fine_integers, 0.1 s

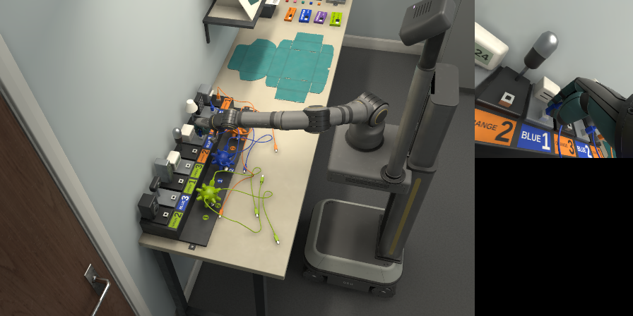R 688 149 117, 26 -6 -96, 90 -34 26, 0, tips 3 37 100, 13 50 106, 5 38 53. Base. Camera 105 1312 1491, 23 -60 -77, -96 -27 -7
68750,14913,11719,24078,16733,2733,0,315,3699,10045,1345,5014,10650,513,3784,5311,0,0,0

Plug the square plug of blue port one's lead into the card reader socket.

68798,14934,10156,24174,16844,2649,0,1853,7094,7758,2446,502,7190,513,3748,5351,-1,0,0
